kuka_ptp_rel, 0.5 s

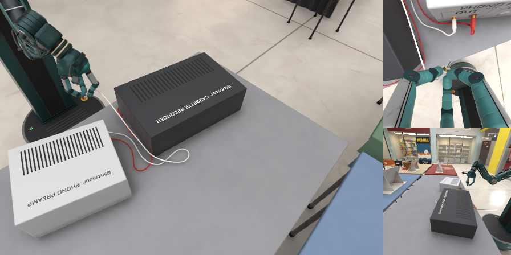R joints 9 48 89 28 -102 149, 624 -32 952, 5 0 -100, -81 -59 -4, 4, tips 0 -17 152, 6 3 149, -6 3 149. Torso joints 575. Base. Camera 1281 -255 1563, -38 48 -79, 73 68 6

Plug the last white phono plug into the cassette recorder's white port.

PTP_REL {A1 0.84, A2 -1.22, A3 -3.67, A4 3.85, A5 0.68, A6 -6.88}
GRIP(32.6)
